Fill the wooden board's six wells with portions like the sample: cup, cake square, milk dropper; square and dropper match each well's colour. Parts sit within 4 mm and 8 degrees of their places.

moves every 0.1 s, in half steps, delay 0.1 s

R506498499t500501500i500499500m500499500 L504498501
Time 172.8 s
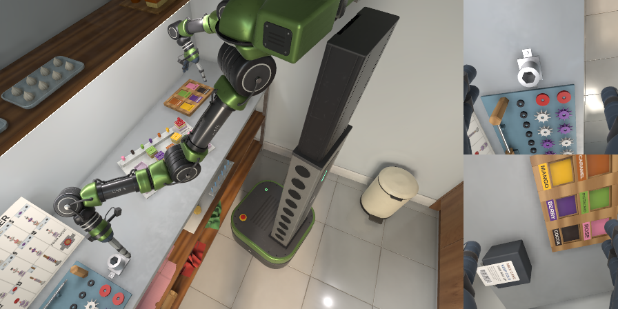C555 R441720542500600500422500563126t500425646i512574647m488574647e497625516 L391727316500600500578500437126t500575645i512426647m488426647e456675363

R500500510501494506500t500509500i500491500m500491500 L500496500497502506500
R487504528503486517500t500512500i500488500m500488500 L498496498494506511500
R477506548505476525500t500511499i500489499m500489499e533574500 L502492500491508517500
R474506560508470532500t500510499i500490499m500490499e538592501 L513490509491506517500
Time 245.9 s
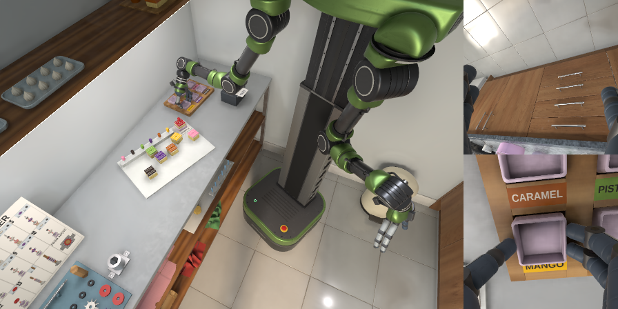C555 R420768537500600500551500586051t500466645i512534647m488534646e496700499 L634726321509590458583516553126t500575645i512426647m488426647e597707412

Rt500497500i500503500m500503500
Rt500497500i500505500m500504500
Rt500496500
Rm500503500
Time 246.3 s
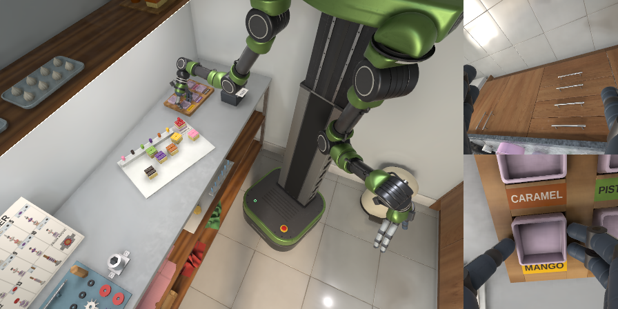C555 R420769537500600500551500586056t500463645i512536647m488536646e496700500 L634726321509590458583516553126t500575645i512426647m488426647e597707412

hold
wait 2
R502476498t500502500i500499500m500499500
R501452494t500505500i500496500m500496500
R501424476t500501500i500499500m500499500
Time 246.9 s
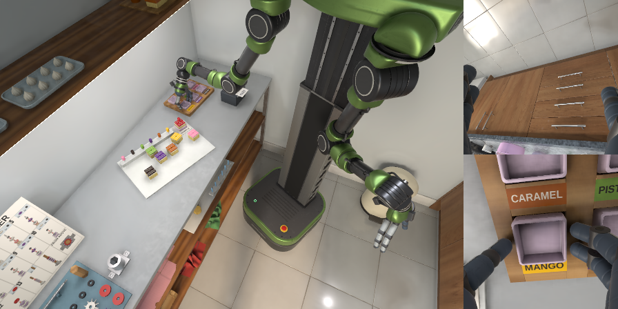C555 R420768537500600500551500586061t500461645i512539647m488539646e496700499 L634726321509590458583516553126t500575645i512426647m488426647e597707412

R499412453t500505500i500496500m500496500
R497418420t500500501i500499500m500499500
R496434395500498500500t500499500m500499500
R493456375t500498500
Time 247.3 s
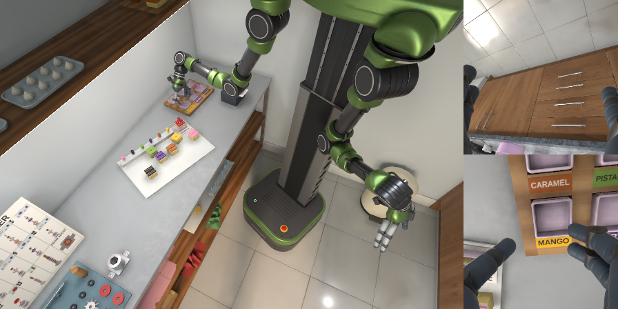C555 R419755530500600500551500586054t500465645i512536647m488536647e499702495 L634726321509590458583516553126t500575645i512426647m488426647e597707412

R493472366
R493486364498498500500
R493492364
R495496365
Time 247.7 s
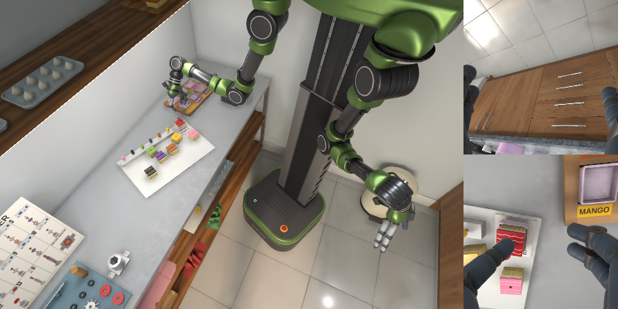C555 R418749508500600501550500586056t500463646i512536647m488536647e504705486 L634726321509590458583516553126t500575645i512426647m488426647e597707412

R495500367
R496512373
R493524385
R497544410500498500500
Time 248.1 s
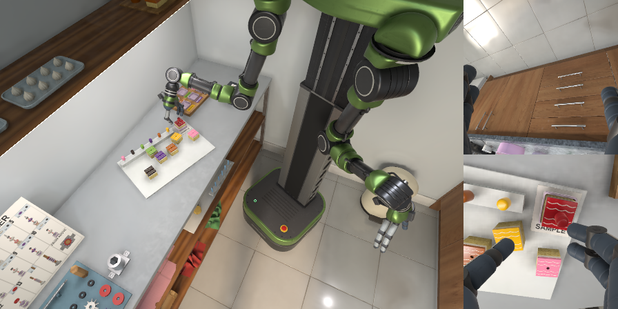C555 R416749485500600500550500587056t500463646i512536647m488536647e508707480 L634726321509590458583516553126t500575645i512426647m488426647e597707412

R497554438
R500554467
R501546486
R503528496
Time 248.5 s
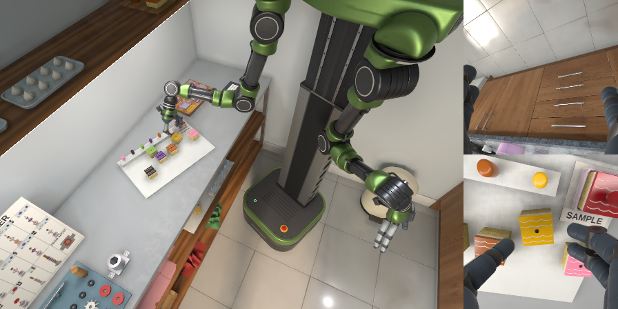C555 R416757472501600501549499587056t500463646i512536647m488536647e509707477 L634726321509590458583516553126t500575645i512426647m488426647e597707412

R502512498
hold
hold
hold
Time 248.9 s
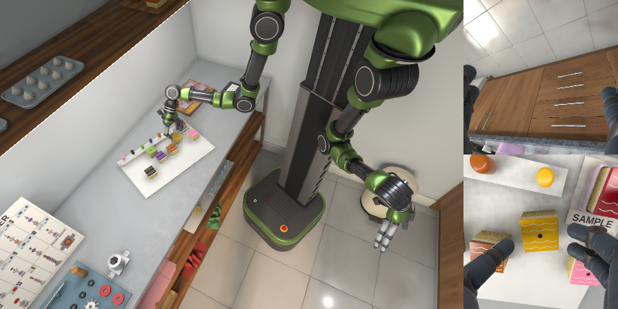C555 R416761472500600500549500587056t500463646i512536647m488536647e510707477 L634726321509590458583516553126t500575645i512426647m488426647e597707412

R504510501
R504520501500502500500
R504530501
R502532500t500504500i500496500m500496500
R502528500t500507500i500494500m500494500
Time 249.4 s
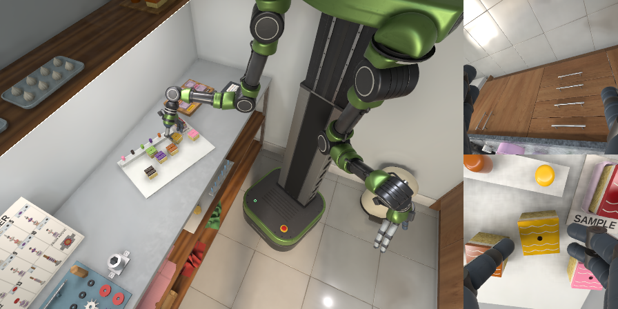C555 R416764472500600500550500587056t500463646i512536647m488536647e510708477 L634726321509590458583516553126t500575645i512426647m488426647e597707412

R502520500t500504500i500497500m500497500
R502510500t500503500i500497500m500497500
R502504500t500505500i500495500m500495500
hold
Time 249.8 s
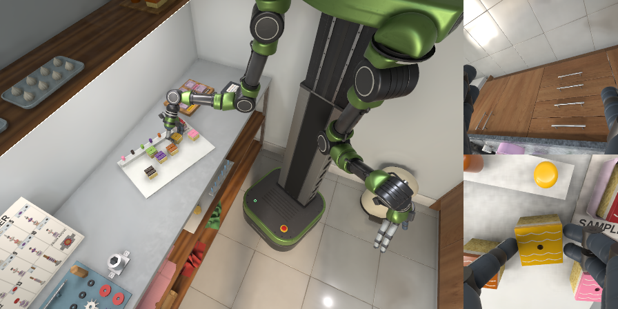C555 R416768472500600500550500587046t500468646i512532647m488532647e510708477 L634726321509590458583516553126t500575645i512426647m488426647e597707412

Rt500501500i500499500m500499500
Rt500503499i500498499m500498499
hold
Rt500504499i500497499m500497499
R502500502m500497500
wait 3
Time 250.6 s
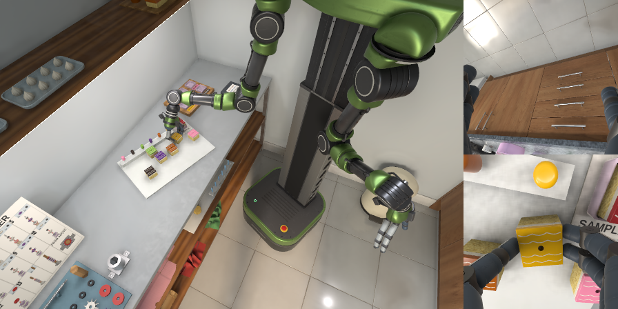C555 R416769472500600500550500587040t500471645i512528646m488528646e510708477 L634726321509590458583516553126t500575645i512426647m488426647e597707412

R502476502
R501450504
R501414515
R503394529
R505394560
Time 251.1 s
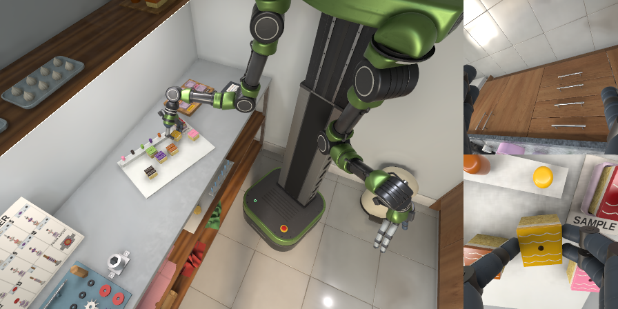C555 R416762472500600500550500587040t500472645i512528646m488528647e510708477 L634726321509590458583516553126t500575645i512426647m488426647e597707412

R507410589
R508444618498502500500
R509470634
R510492642
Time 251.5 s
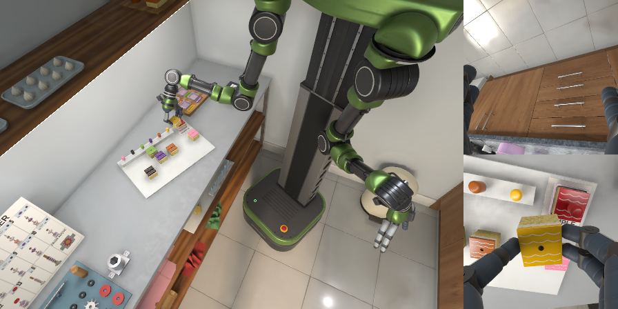C555 R416746485500600500550500587039t500472645i512528646m488528647e507707480 L634726321509590458583516553126t500575645i512426647m488426647e597707412

R510498642
R510504642
R512508641
R511518634
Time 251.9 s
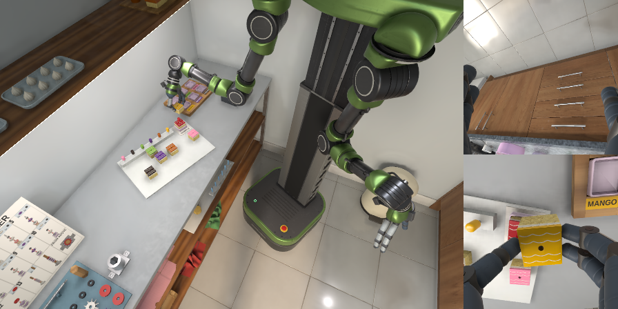C555 R418746509500600499551501586039t500472645i512528646m488528647e503705487 L634726321509590458583516553126t500575645i512426647m488426647e597707412

R511530624502502500500
R509544602
R506552576
R504552544
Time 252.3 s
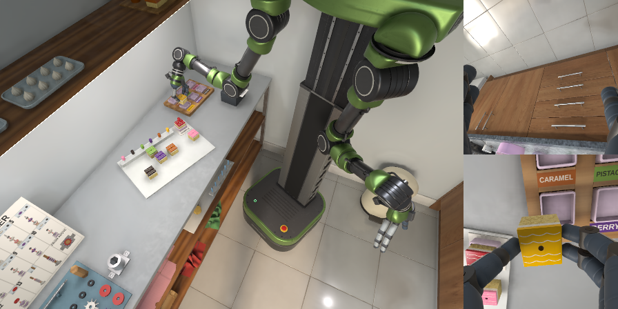C555 R419751531500600499551501586039t500472645i512528646m488528647e498702497 L634726321509590458583516553126t500575645i512426647m488426647e597707412

R504544521
R503526507
hold
hold
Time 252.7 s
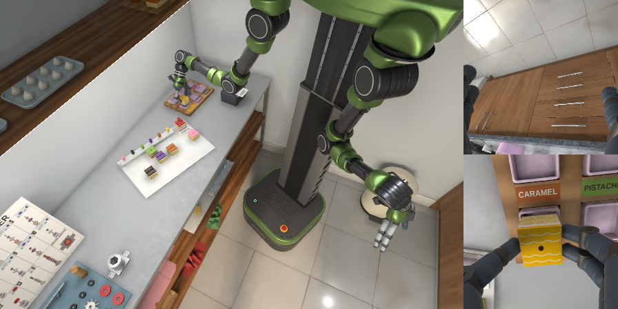C555 R419759537500600499551500586039t500472645i512528646m488528647e496700499 L634726321509590458583516553126t500575645i512426647m488426647e597707412

R502500498
hold
hold
R505500497
